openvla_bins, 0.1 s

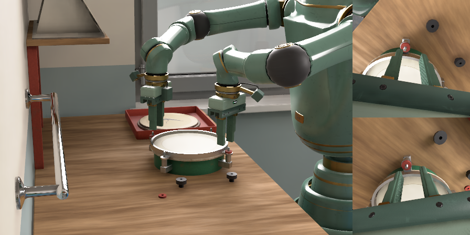R -58 19 1709, -1 96 28, 43 -25 87, 32. L 133 58 1566, -2 96 28, -64 20 -74, 32. Base. Camera 583, 0 -96 -28

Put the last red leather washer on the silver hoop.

142 124 133 128 106 121 74 116 128 116 127 151 134 74 128 128 128
